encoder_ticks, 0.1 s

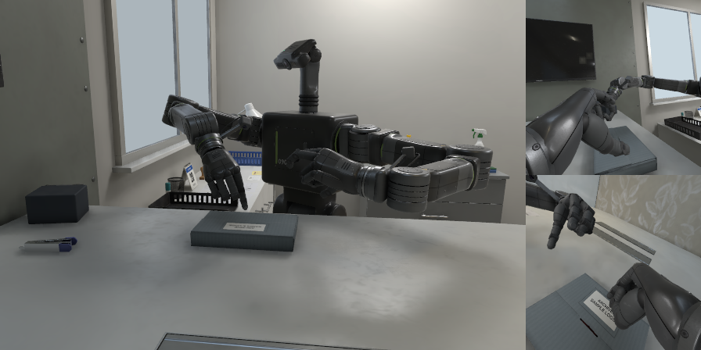R joints 106 6 -101 73 118 -35 12, 495 185 88, -16 35 -92, 61 77 18, 0, tips 21 44 80, 17 49 125, 6 43 75, -10 40 66, -22 39 59. L joints 83 74 -83 81 0 79 121, 409 301 152, -25 -84 -49, -46 54 -70, 83, tips 15 2 125, 23 -96 126, 7 -96 126, -10 -40 66, -22 -39 60. Torso joints 378. Camera 1135 799 346, -74 -64 -21, -66 75 0
3250,2121,894,2883,3393,1652,2186,0,21,44,80,17,49,125,6,43,75,-10,40,66,-22,39,59,2990,2895,1109,2972,2047,2944,3423,83,15,2,125,23,-96,126,7,-96,126,-10,-40,66,-22,-39,60,378

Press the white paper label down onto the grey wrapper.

3244,2167,949,2838,3434,1565,2096,0,21,44,80,17,49,125,6,43,75,-10,40,67,-22,39,60,2994,2904,1111,2992,2048,2933,3430,96,15,12,123,23,-105,124,7,-105,125,-10,-40,66,-21,-40,59,378
